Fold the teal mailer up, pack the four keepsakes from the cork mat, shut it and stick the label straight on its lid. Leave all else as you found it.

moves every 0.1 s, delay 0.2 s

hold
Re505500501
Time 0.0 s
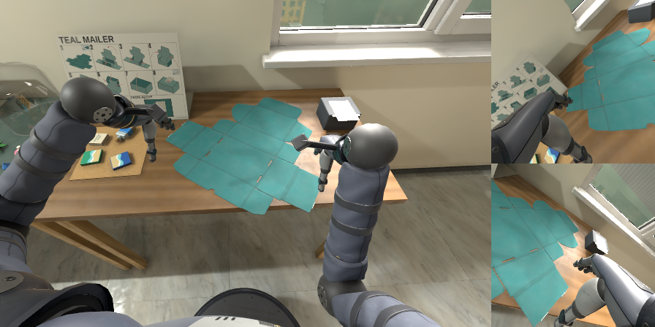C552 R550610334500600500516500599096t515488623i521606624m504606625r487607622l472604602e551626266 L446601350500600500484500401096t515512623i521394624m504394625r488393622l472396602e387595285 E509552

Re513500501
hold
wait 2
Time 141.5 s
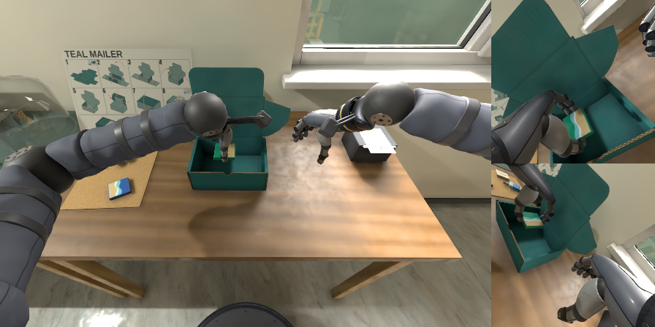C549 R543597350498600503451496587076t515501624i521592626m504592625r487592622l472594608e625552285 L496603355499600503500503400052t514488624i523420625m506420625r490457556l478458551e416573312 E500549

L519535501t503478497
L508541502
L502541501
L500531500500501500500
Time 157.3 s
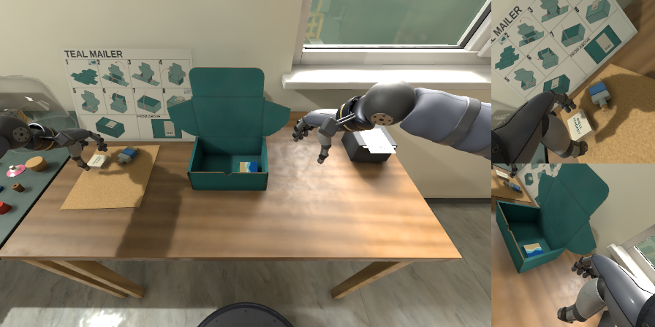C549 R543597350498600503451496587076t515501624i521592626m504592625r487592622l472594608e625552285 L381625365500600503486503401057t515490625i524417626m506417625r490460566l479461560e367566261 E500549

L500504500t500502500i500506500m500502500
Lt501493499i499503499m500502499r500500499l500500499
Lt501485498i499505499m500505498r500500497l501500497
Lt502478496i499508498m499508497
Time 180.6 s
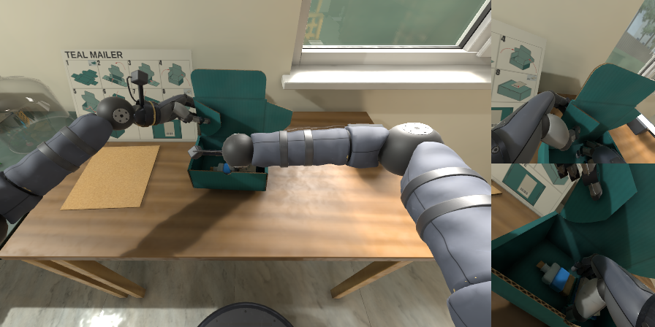C549 R494627357499600502502498600076t515502624i521592626m504593625r487592622l472594608e574567318 L474591374587550498497500400015t514466622i524437624m505436623r490457556l478459551e386584287 E500549

R499509498 L491502501t502499501i499501500m501500500r500503509l501502507
R499506498 L486502501500501500500t502489498i499506499m501505498r500502506l500501504
R499501498 L481501501500501500500t502478493i498511497m500510496r500499499l500499499
R500489498t508500501 L473501499t501483494r500500497
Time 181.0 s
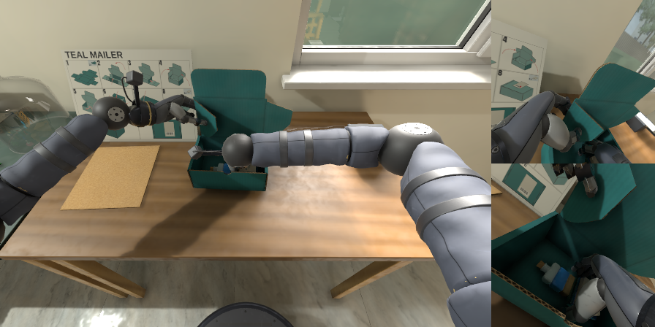C549 R495627356500600502501498600076t515502624i521592626m504593625r487592622l472594608e574567318 L471591374586550496496500400020t515469623i524435625m506434625r490460563l479461557e384584285 E500549

R502474499t501505501i500498500m500497500r500498500l500497501 L468502494t501492497i499506498m500505498r500500498e486494484
R507460498t494513500i500489500m500488500r500489500l501489502 L469505480500500505500t500501500i500501500m500500501r500500501l500501501
R512454496501500501500t493510500m500488500r500489500e515473499 L475508467500500510500t500506502i501497501m500496502r500500502
R521457492500500505500t495509500i500489500m500488500r500489500l499487500e531479493 L486509458501500517500t499508502i501495501m500494501
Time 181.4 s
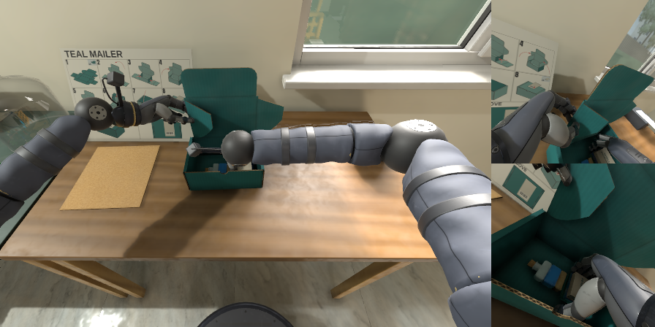C549 R495620355500600503502497600071t522505625i521591626m504591625r487591622l472592608e576562318 L459591372586551496495501400004t516459620i523439624m506440622r490459561l479460555e379582277 E500549

R530465489500500510500t498509500i500488500m500488500r500488500l499490500e544489486 L499508453502501523500t500508501i500495500m500494500l500500501
R539477487500500518500t499509500i500488500m500489500r500489500l499490500e562501474 L515506453502501527500t500506501i500496500m500494500
R544487486500500524500t500508500i500494500m500494500r500494500l500495500 L528507458502500529500t500515502i500488500m500488501r500500502l500500501
R547492489500501528500i500496500m500497500r500497500 L540505471502500529500t499524502i500476500m500480501l501500502
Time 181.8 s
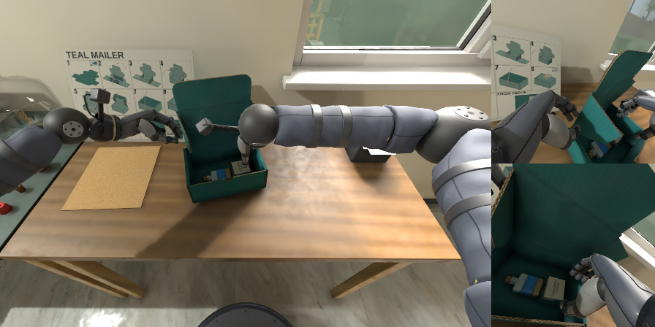C549 R505603352489599504502496600042t515518625i521575626m504574626r487575622l473576609e595557312 L455596353568573497495501400017t515466622i523433625m506434623r490459563l478461557e371573268 E500549

R548496493499501530500t500502499i500497499 L548505483502500529500t500527502i500469499m500478501r500500502
R547498501499500530500t500501500i500499500 L551506499502500528500t500520501i500473498r500500502
R546498508500500530500t500501500 L549507513502500527500i500487498l500500501
R544499513500500529500e532497447 L540509524502500524500i500502500
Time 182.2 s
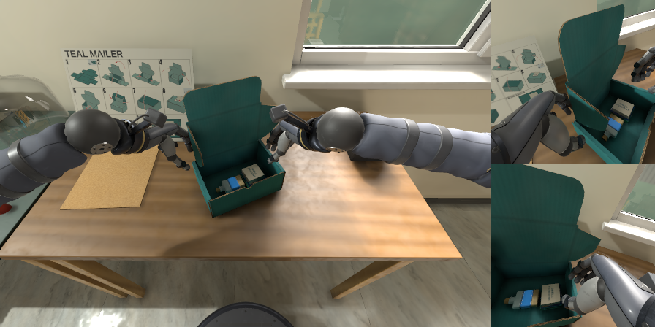C549 R523599348450586504504498600031t515524625i521568625m504570626r487570622l473572609e624564286 L470599343532595501495503400068t515492625i523405625m506412625r490459565l479461559e384576289 E500549

R542499515500500527500e521493460 L529511530502500518500i500509502
R533498515500501522500 L518510526501500511500i500509502
R522499512500501515500 L509507518
R510500515500501508500 L504503509
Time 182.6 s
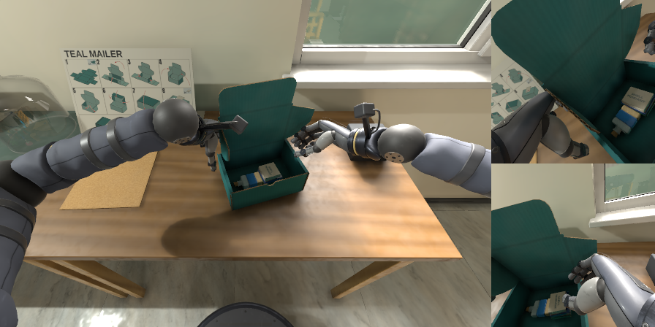C549 R542597354417556504505500600030t515524625i521570626m504570626r487570622l473572609e634563268 L484604354502600504495504400077t515499625i523405625m506408625r490460566l479461559e405575307 E500549

R501501522 L501502503
R495502534500500501500 L501507501
R493504544 L501514501
R491504547 L500526501e499508496
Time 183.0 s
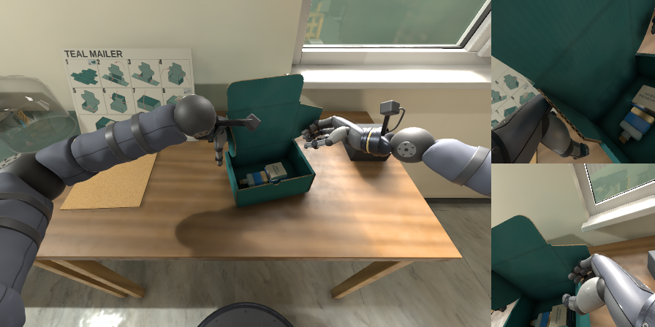C549 R544597364413550505506500600030t515524625i521570626m504569626r487570622l473572609e631565273 L485605357501600504495504400076t515499625i523407625m506408625r490460566l479461559e407576308 E500549

R489502543 L500536501
R492500526 L499526501
R497500509 L499510500
hold
